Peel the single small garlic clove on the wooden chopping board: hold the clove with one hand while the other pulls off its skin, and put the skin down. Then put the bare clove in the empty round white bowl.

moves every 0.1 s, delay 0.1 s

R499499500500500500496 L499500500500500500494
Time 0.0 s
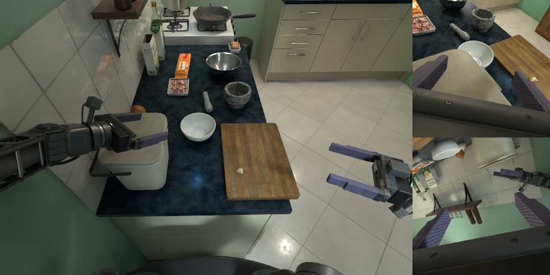C550 R578612323411507546454487412110e612600212 L459615360557550566574504433110e423542242

R495502503499500498500 L502499500
R488505507498500495488 L507499501500500501484
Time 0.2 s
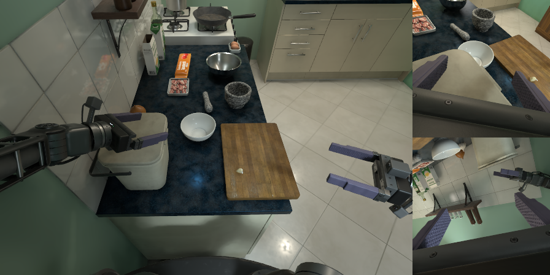C550 R578612323411508546453487412110e612600212 L459615360557550566574504433110e423542242

R478509512497499491500 L512498503500500502500
R470513517495499488485 L515498504501500502478
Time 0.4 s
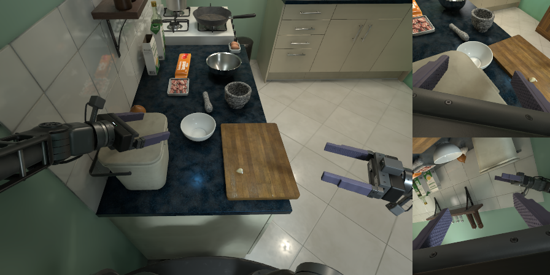C550 R575614325412513545453488413101e612599213 L461615361556550566574505433102e423542242

R466516520494499486500 L516497504501500502500
R466518520494499485491e499471522 L516497503500500502486
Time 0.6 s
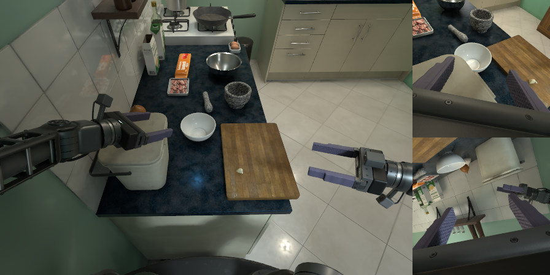C550 R568617330413523544453488413090e613593216 L465615362556551566574507433085e423542242

R467520520494500484500e497470525 L516497503500500502500
R468522519493500484491e494467528 L516497503501500502489
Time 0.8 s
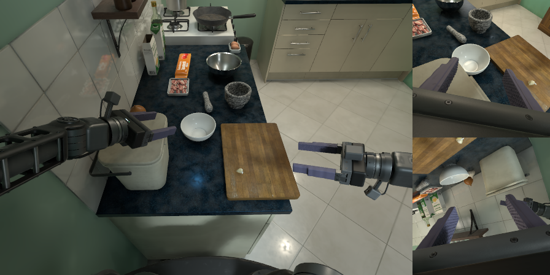C550 R561622334416535541453489413081e613587221 L469614362555552566574508433075e423541242

R470524518493500484500 L516497503501500502500
R472526516494499484492 L516497503500500502490
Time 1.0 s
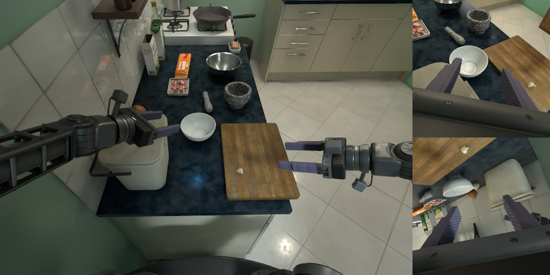C550 R554627339421547539452490413073e612580228 L472613363554552566573510433065e423541243

R474529515494499485500 L516496504500500502500
R476531515494500485491 L516497503501500502490
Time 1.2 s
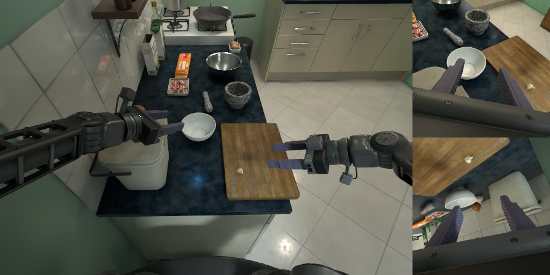C550 R548633342426558535452492413065e610572236 L476613364553553566573511433056e423541244

R478533514494500484500e477470542 L517497503501500502500
R479535512493499484492e475475544 L516496503501500502490
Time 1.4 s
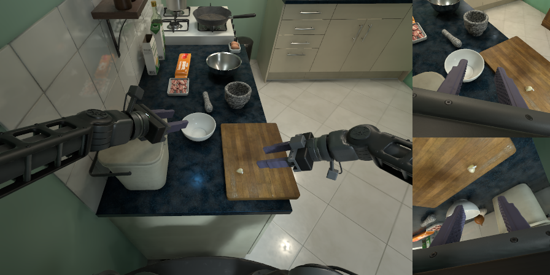C550 R543640346433567532451492413056e606565245 L480612364552554567573512433047e423541245

R482535511494500485500e475481543 L515496503501500502500
R486534510495500485497e478488540 L516497503500500502495
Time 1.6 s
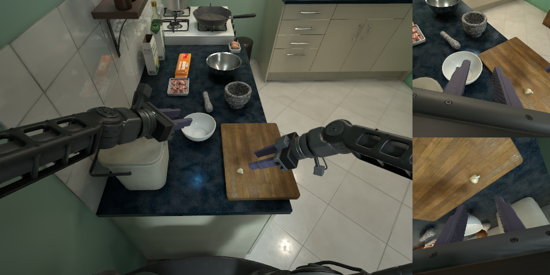C550 R538648349441576527452493413049e601560255 L484612365551554567573514433038e424541246

R490529507496500488500 L514497502500500502500
R493520504497500491500 L511497502
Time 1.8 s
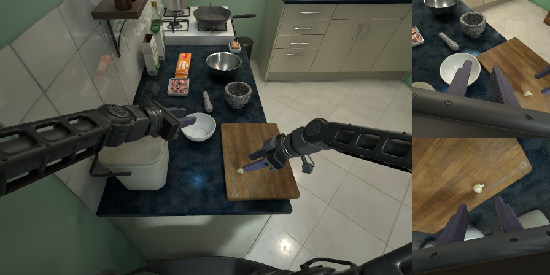C550 R536656351449583523451495413046e597558264 L488611366550555567573515433033e425541248

R496510501498500495500 L507497500
R498503500
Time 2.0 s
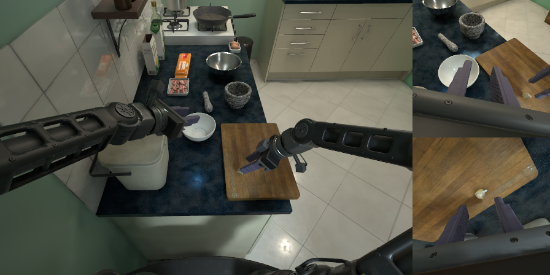C550 R534660352454586521451495413046e595558270 L490611367550555567573516433033e425540249

R500500499500500499500 L500499498501500500500
hold
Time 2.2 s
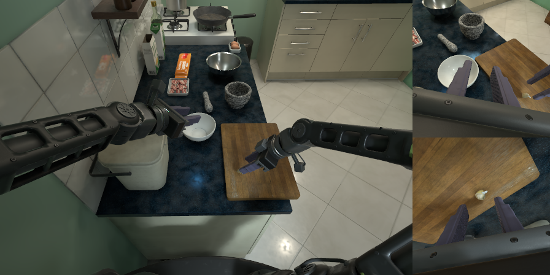C550 R534660352454586521451495413046e594558271 L490611366550555567573516433033e425540249

hold
hold
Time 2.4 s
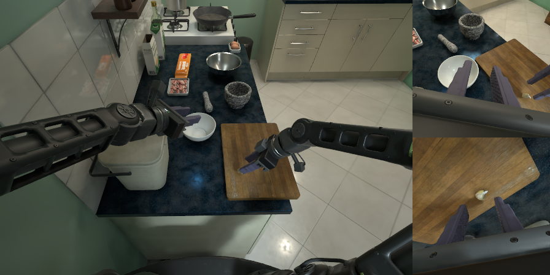C550 R534660352455587521451496413046e594558271 L490611366550555567573516433033e425540249

hold
R499499498
L499499498
R500499498
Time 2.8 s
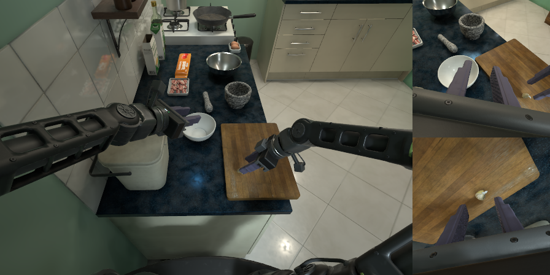C550 R534660352455587521451496413046e594557271 L490611366550555567573516433033e425540249

hold
hold
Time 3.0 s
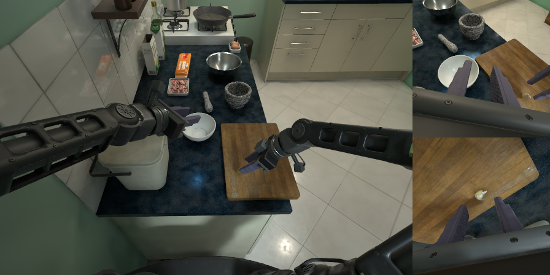C550 R534660351455587521451496413046e594557271 L490611366550555567573516433033e425540249

R499500499500500500492e504503500
R496505501e507507504
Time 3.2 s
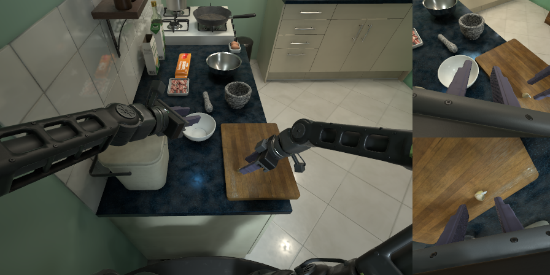C550 R534660351455587521451495413046e594557271 L490611366550555567573516433033e425540249

R493510502e509512509
R492514503501500500500e509514512
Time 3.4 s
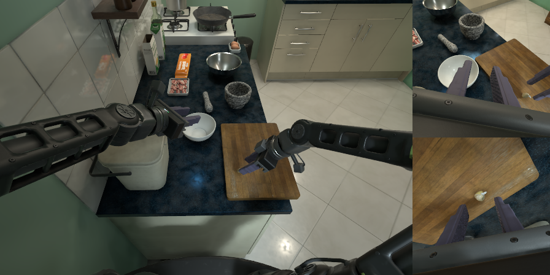C550 R534661352455587521451495413046e595559272 L490611366550555567573516433033e425540249

R492515503501501500493e508514513
R492513503e506512512
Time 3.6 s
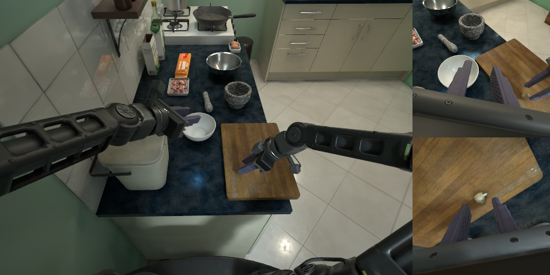C550 R532664353455587521451496413038e598562274 L490611366550555567573516433033e425540249

R493510502
R496507501
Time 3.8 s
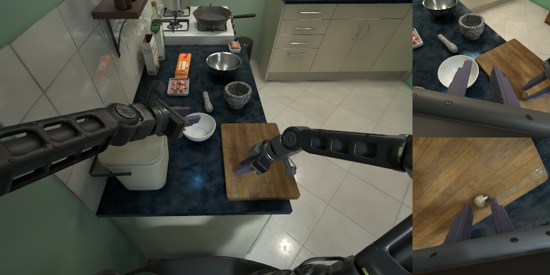C550 R530668353455586522450496413031e599565277 L490611366550555567573516433033e425540249

R498503500e504506504
Re504505501
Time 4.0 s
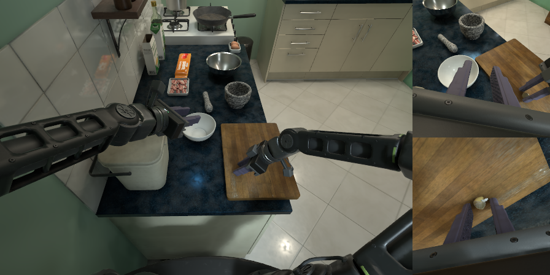C550 R529669354455586522450496413031e599566279 L490611366550555567573516433033e425540249

R499500499500500500492
hold
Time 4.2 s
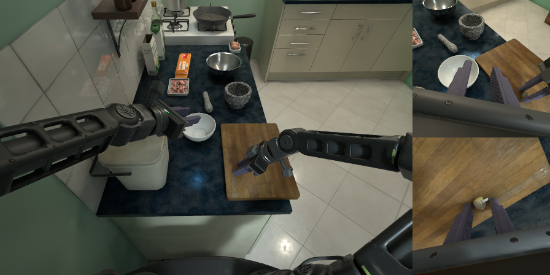C550 R529670354455586522450496413031e600567279 L490611366550555567573516433033e425540249

hold
hold
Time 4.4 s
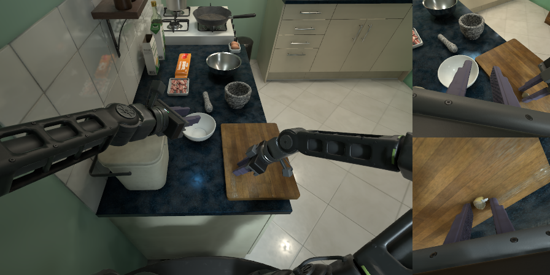C550 R529670354455586522450496413031e600567279 L490611366550555567573516433033e425540249

R499500498500500500492
hold
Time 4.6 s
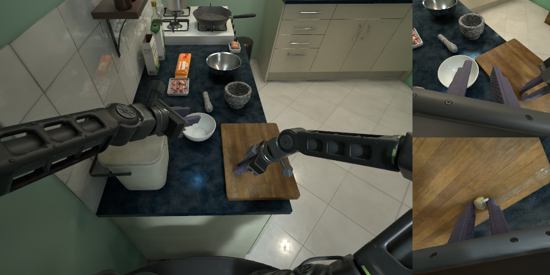C550 R529670354455587522450496413023e600567279 L490611366550555567573516433033e425540249

R500500499500500500492
hold
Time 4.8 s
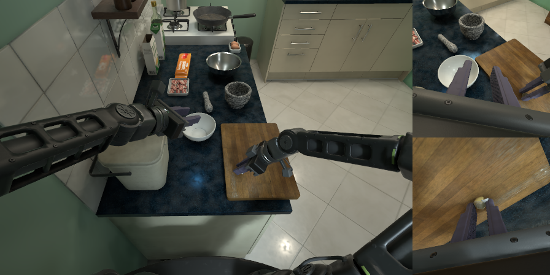C550 R529670354455586522450496413018e600567279 L490611366550555567573516433033e425540249

hold
hold
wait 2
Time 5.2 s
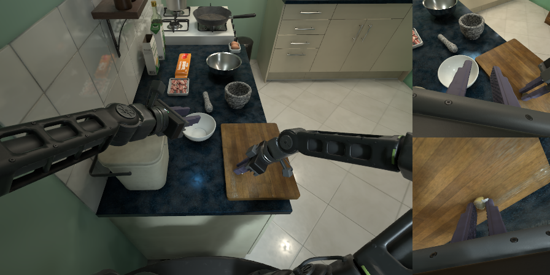C550 R529670354455586522450496413018e600567279 L490611366550555567573516433033e425540249

R500490499503496500500 L506503498500504500500
R501480499506493500500 L513506498501509499500
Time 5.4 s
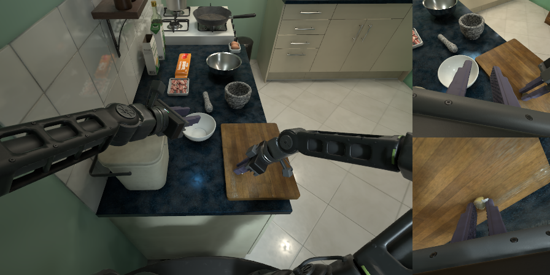C550 R529669354455586522451497413018e600567279 L490611366550555567572516433033e425540249

R504477500509491500500 L517508497501512499500
R506479499511490500500 L519510496501513499500
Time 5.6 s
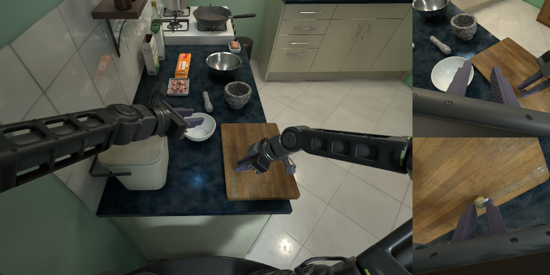C550 R530664354454585524456502410018e601566276 L493613366556554563567516427033e424541252

R507484499512488500500 L521510496502513498500
R506489499512487500500 L520509497502514497500
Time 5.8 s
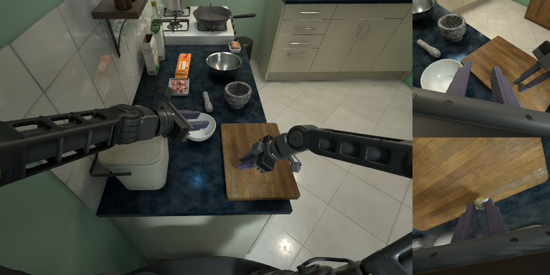C550 R531660354452583528464510407018e602566271 L498615365562553557559516421033e423541256

R507492499512487500500 L520509497502514498500
R508493498513487500500 L520510496502514498500
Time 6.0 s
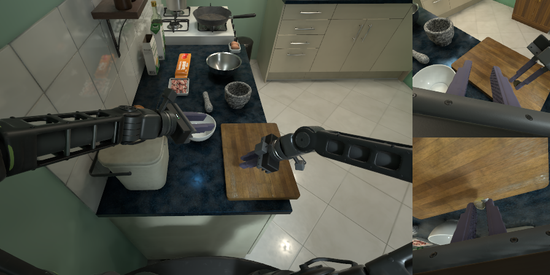C550 R533658354449580531476521405018e607569266 L504618364571551550549516414033e423543264

R508494498513487501500 L520510495502514498500
R509494498513488500500 L519509496502514498500
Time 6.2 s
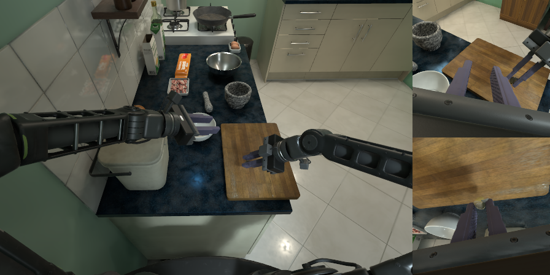C550 R535657353446578533483529406018e609571264 L507620364575549544541517411033e423543267

R510494498513488500500 L520510496502514498500
R510494497512487500500 L519510496501514498500
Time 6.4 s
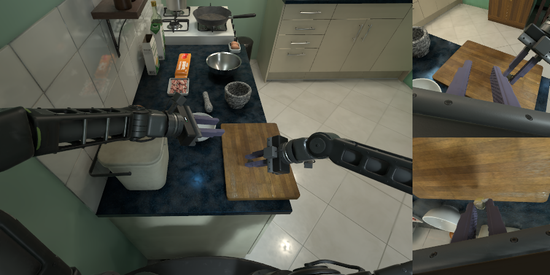C550 R537656353443574536492538408018e613576260 L512622363580548536532517407033e422545273

R510494497512487500500 L519510495501514498500
R509494497513487500500 L519510495502514498500
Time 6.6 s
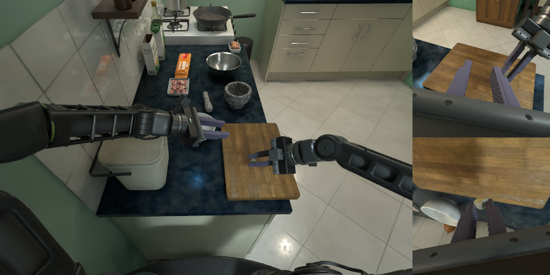C550 R539654353440571536501546411018e616582256 L516624362584546528522518404033e423547280

R509494497513487500500 L519510495502514498500
R510494497513487500500 L519509496502513498500
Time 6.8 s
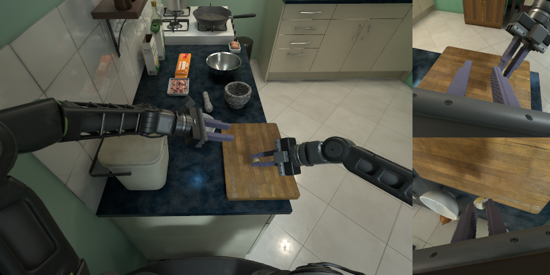C550 R541653352436567537510555417018e619589252 L520627361587545519511519402033e423550286

R509494497513488499500e508533490 L518509496502513498500
R509494497512488499500 L518510495502514498500
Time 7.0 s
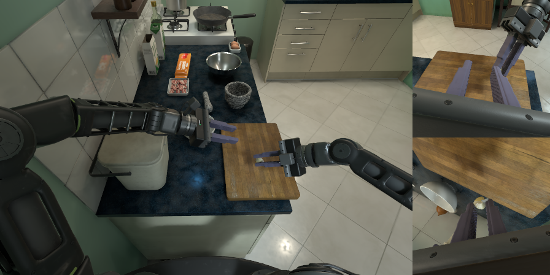C550 R544652352433564538518563425018e621596249 L525629360590543511502520402033e424553292

R509494497512487500500 L518510496501514498500
R509494497513487500500 L518510496501514498500
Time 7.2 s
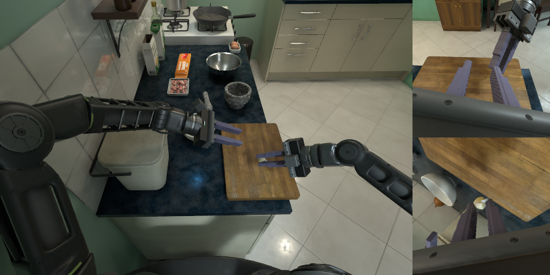C550 R546651351430561537525570433018e623603247 L529632359591542501491521403033e426557298

R509493497513487500500e501519497 L518510495502514498500
R509494496512487500500e501512497 L517510495502513498500
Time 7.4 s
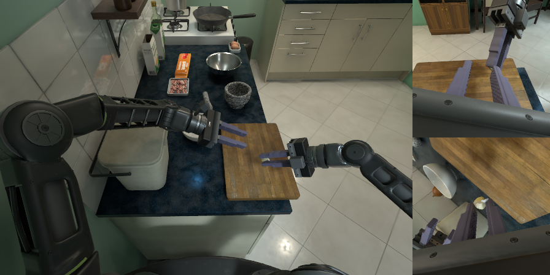C550 R548649351426557536532576443018e623609246 L533634359591541491481522404033e429561303

R509494496513487500500e500509500 L517509495502513498500
R509494496513487499500e500505500 L517509496502514498500
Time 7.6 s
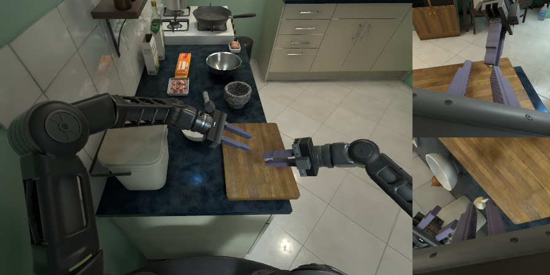C550 R550649350423554534537581454018e623613245 L537637358590540483472524407033e432566308

R509495496513487499500e500505502 L517511496501514498500
R509493496512487500500e501504503 L517509495501513498500
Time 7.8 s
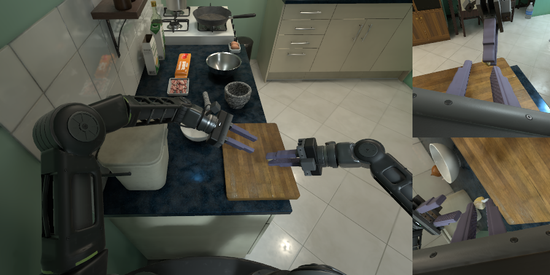C550 R552647349420552531542584466018e623613245 L541639357588539473462525411033e436571313

R508494496511488500500e501501504 L517509493502511499500
R507496496510490500500e501499504 L516510493502509499500
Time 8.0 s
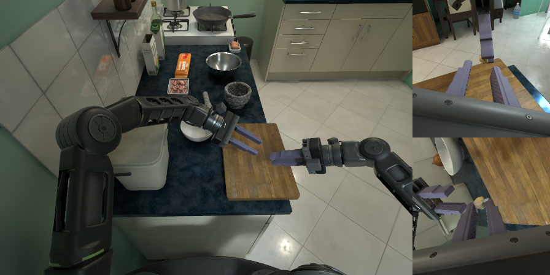C550 R555646348417549528544587478018e623615245 L545641356586538465454527416033e441576317

R503497497506494500500e500499502 L517509493501505499500
R500498499 L517508493
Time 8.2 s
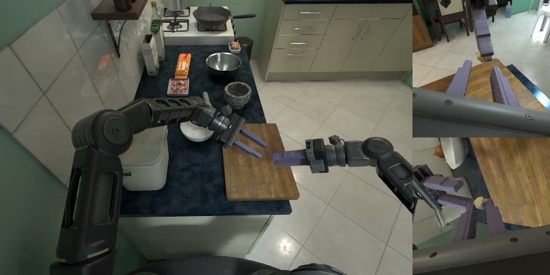C550 R556646348416547526545588487018e623615246 L549644354584538460449528419033e446581320

L514505493
L510503494
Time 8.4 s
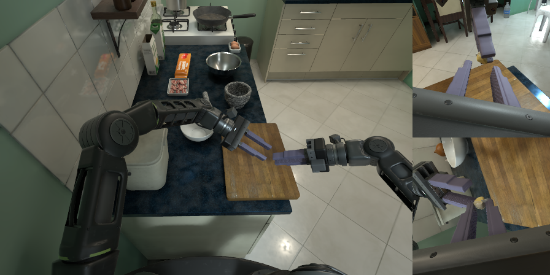C550 R556645348416547525546588488018e623614246 L553645353583538460448528419033e448582320

L505501496
hold
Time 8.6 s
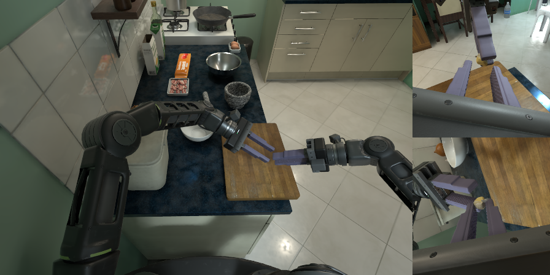C550 R556645348416547525546588488018e623614246 L555646352583538460448528419033e449583320

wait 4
R498499499 L498499500
hold
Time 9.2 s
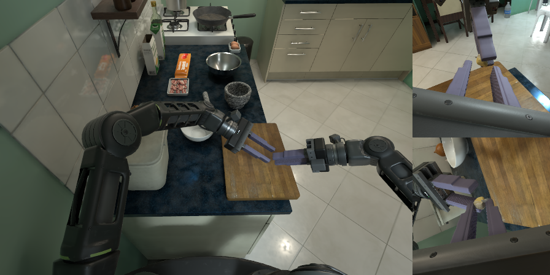C550 R556645348416547525546588488018e623614246 L555646352584538460449528419033e449582320

hold
hold
